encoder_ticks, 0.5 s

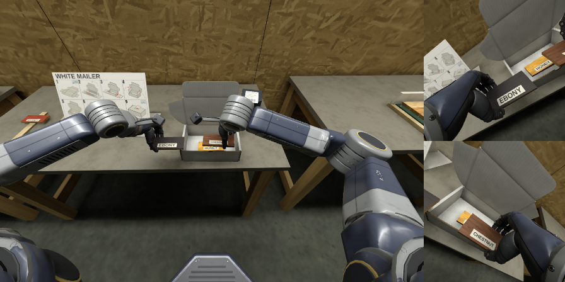R joints 23 79 -79 98 45 -91 69, 522 -45 146, -1 0 -100, 100 -1 -1, 52, tips 14 12 124, 21 79 125, 4 79 125, -13 78 122, -27 75 110. L joints 60 88 -87 111 63 -66 57, 502 201 150, -1 -11 -99, -100 0 1, 52, tips 15 -13 125, 21 -80 125, 4 -80 125, -12 -80 121, -27 -81 109. Torso joints 530. Base. Head 0 48. Camera 113 1 590, 67 0 -74, 0 -100 0
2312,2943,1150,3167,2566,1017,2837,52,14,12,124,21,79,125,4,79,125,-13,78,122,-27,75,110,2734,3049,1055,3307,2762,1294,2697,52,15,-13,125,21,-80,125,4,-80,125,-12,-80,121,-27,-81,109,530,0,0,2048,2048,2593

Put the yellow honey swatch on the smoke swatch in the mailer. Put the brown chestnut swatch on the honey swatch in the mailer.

2217,2889,1127,2955,2491,1149,2785,37,16,34,121,21,67,123,4,71,124,-12,75,121,-27,75,110,2691,3038,1063,3106,2825,1359,2528,37,16,-33,121,21,-68,124,4,-74,123,-12,-78,121,-27,-82,109,530,0,0,2048,2048,2593
